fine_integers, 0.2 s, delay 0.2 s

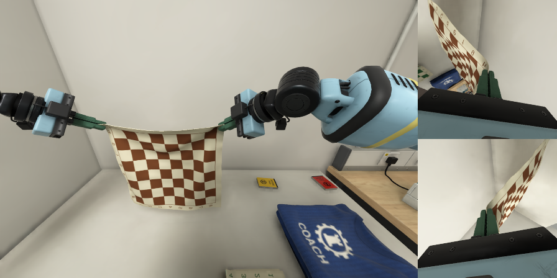R 546 -43 1297, 60 58 -54, -66 -2 -75, 2. L 552 334 1298, 62 -58 -53, 66 0 75, 2. Base. Head 0 25. Camera 146 0 1442, 91 0 -42, 0 -100 0
54630,-4340,129654,-17343,12726,-1955,189,55196,33422,129794,17128,12802,2020,189,0,0,0,7,4374

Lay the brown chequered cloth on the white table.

50247,-4204,128622,-17391,12632,-1385,43,50801,34094,128847,17238,12669,1427,0,-16,-19,0,4,4401
